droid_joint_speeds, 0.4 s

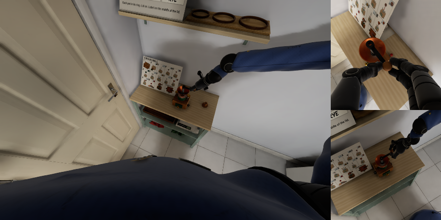R joints 97 44 -121 117 -41 -25 -149, 758 -148 262, 41 24 -88, 54 -84 2, 13, tips 0 -18 176, 15 18 177, -15 17 177. Torso joints 930. Base. Camera 126 2 930, 51 7 -86, 13 -99 0

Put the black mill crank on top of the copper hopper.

[-0.06, -0.01, -0.01, -0.04, 0.05, -0.03, -0.05, 1.00, 0.000, 0.000, 0.000, 0.000, 0.000, 0.000, 0.000, 0.000, 0.000, 0.000, 0.000, 0.000, 0.000]
